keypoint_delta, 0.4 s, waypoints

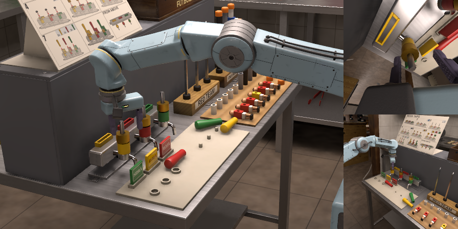R -173 612 1351, 0 100 1, 90 0 43, 63. Base. Camera 741, -2 39 92, 100 4 0

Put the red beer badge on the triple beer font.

R523456501494499503487501517 B500500500
